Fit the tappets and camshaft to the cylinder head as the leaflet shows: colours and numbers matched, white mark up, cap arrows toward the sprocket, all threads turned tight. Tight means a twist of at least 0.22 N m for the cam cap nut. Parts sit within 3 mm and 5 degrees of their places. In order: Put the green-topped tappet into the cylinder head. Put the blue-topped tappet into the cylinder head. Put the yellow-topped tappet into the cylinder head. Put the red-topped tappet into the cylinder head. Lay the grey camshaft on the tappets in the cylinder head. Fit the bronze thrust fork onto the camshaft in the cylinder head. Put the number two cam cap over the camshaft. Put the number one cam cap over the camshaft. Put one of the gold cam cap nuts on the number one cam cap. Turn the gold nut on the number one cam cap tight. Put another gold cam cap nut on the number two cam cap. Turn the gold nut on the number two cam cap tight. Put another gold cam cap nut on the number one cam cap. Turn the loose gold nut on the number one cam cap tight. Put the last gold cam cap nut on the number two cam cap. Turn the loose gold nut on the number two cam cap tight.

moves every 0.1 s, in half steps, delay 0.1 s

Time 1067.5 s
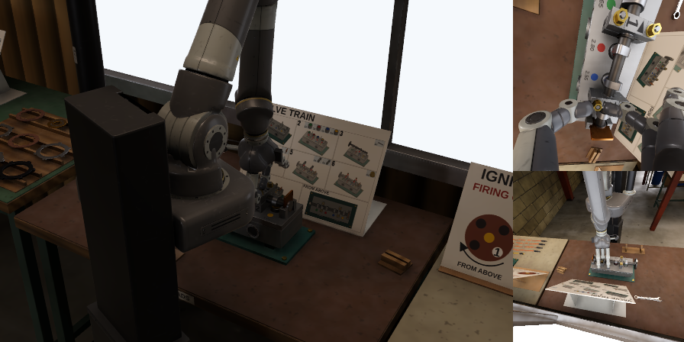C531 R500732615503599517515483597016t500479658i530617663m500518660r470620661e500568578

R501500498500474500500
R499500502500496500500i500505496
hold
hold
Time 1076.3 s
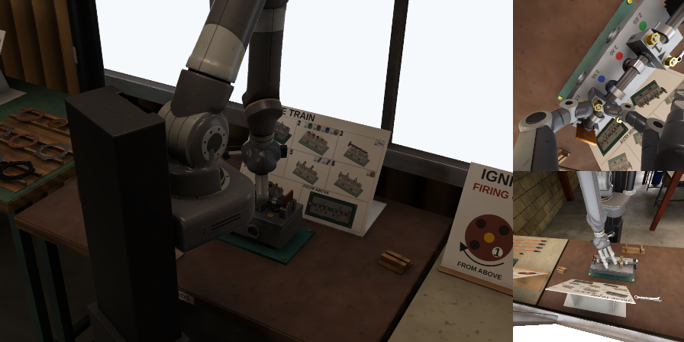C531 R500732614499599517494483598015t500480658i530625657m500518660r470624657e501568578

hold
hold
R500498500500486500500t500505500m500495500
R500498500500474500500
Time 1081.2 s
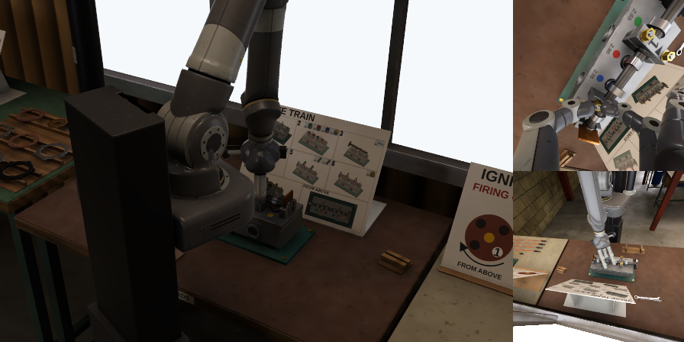C531 R500732614500598518499482598006t500483659i530621660m500512661r470625657e500568577

R500502500500506500500t500503497i500501499m500496497r500497502
R500502500500510500500i500498501r500495504
R500500500500530500500t500505498i500497502m500495498r500494505e490500508
R500500500500568500500i500497502m500494497r500492506
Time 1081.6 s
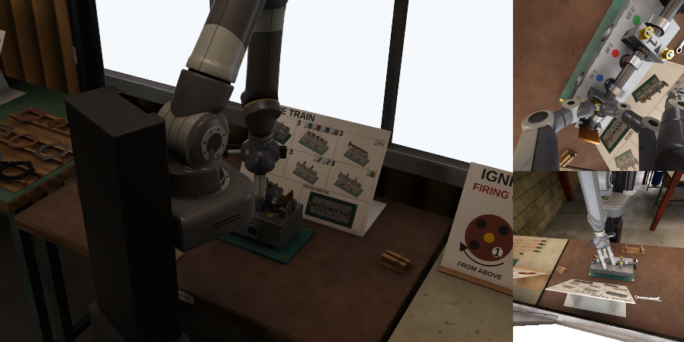C531 R500732614502598517511482598006t500483658i530616665m500512660r470620661e500568578

R500500500500590500500t500505498i500499501m500493497r500492506e465498520
R500502500500592500500i500499500r500492506
R502502501500586500500t500506497i500499500m500492496r500492505
R502500501500582500500i500498501m500491495r500492505
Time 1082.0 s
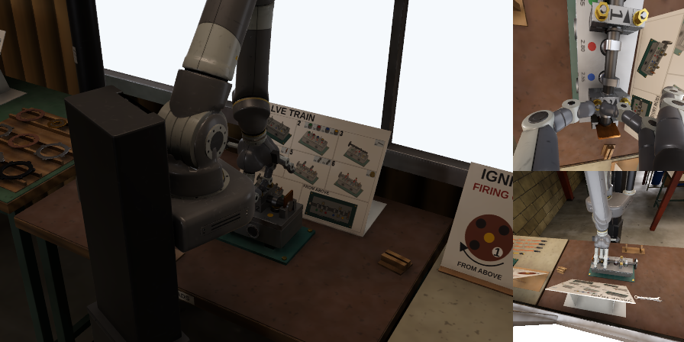C531 R501732614511598514565482574006t500483658i530612667m500512660r470612667e493568582

R502500501500580500500i500492505r500492505
R502502501500584500500i500492505r500492505
R502502501499592502500i500492505r500492505
R503500499499600502500i500494503r500494503
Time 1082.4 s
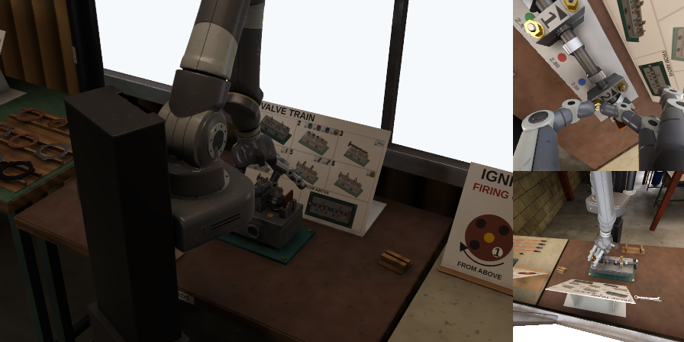C531 R501732614517598502598483511006t500483658i530604672m500512660r470601674e492569584

R503502499500604500500
R503502499500588500500i500496502
R503500499500546500500i500496502r500498501
hold
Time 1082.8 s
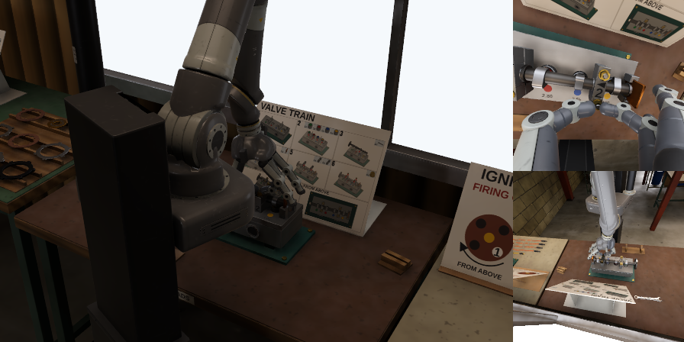C531 R501732614515599492587483453006t500483658i530599675m500512660r470597675e494571586

R503502499500500500500
hold
Rt500504498i500499500m500495497r500499500
R503500499500502500500t500501500i500501500m500499500r500501500
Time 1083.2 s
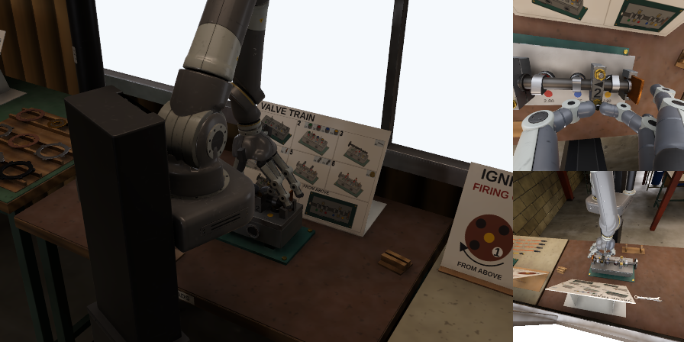C531 R501732614515599492586483453006t500483658i530596676m500512660r470595676e494571586

R503500499500486500500t500499500i500501500m500501500r500501500
R500502500500440500500t500497500m500503500e496496495
R500502500500402500500t500496500m500505500
R501500498500388500500t500496500
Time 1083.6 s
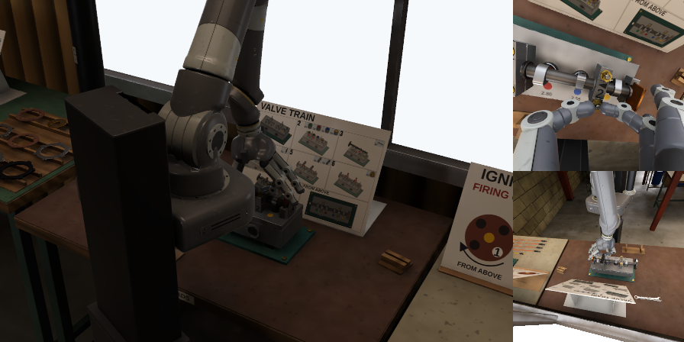C531 R501732614517599498598483490010t500481658i530597676m500514660r470597676e493570585

R498500499500392500500t500496500m500503500
R498500499502406501500t500498500i500503498m500503500r500503498
R500498500502416501500t500501500i500513492m500502500r500514492
R501498498501420498500i500520487m500501500r500516491
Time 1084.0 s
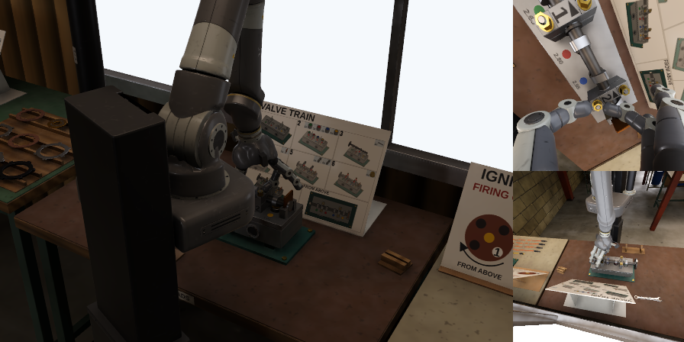C531 R501732614513599511579483560017t500478658i530601674m500518660r470601674e490568583

R501500498501418498500i500519487r500516490
R502500501500414500500i500515489r500512491
R500500500500404500500i500509493
R500500500500400500500r500506495
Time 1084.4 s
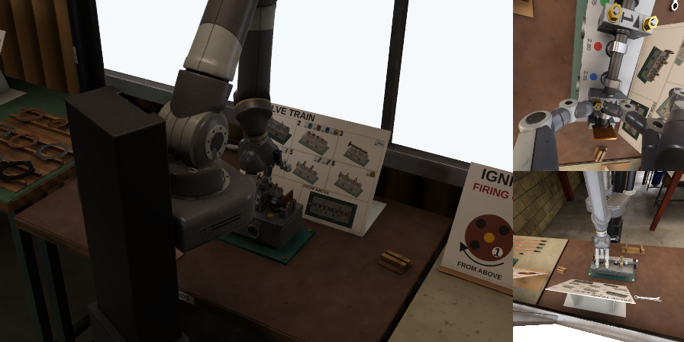C531 R500732614503598517513483598016t500479658i530623659m500518660r470616665e498568579

R503500499500434500500i500502498
R503500499502476501500
Ri500501499r500505496
Rr500505496
